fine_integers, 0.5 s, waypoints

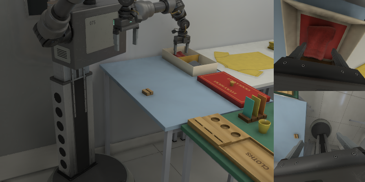R 315 -36 380, 0 0 -100, 0 -100 0, 110. L 54 860 63, 0 0 -100, 41 91 0, 85. Base. Camera 1227 -1082 822, -57 70 -43, 77 64 3
31451,-3573,38031,31410,3,-11,11000,5359,86014,6322,6591,30711,-36,8458,0,0,0

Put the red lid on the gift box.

31447,-3594,38037,31417,1,-7,11000,5368,85974,8314,6587,30718,-20,2346,0,0,-1
